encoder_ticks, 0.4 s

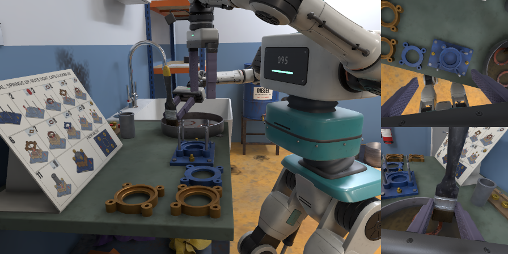R joints 117 123 -123 126 -58 43 -57, 389 -338 73, 67 60 -43, 66 -75 -1, 50. L joints 117 2 -85 84 -63 98 -95, 367 -60 204, 0 0 -100, 0 -100 0, 128. Torso joints 303. Base. Camera 648 726 331, -28 -92 -27, -95 30 -2
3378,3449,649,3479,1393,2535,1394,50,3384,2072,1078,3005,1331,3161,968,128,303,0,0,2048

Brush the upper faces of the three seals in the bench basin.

3365,3526,684,3496,1409,2606,1379,40,3383,2073,1077,3006,1330,3160,968,128,304,0,0,2048
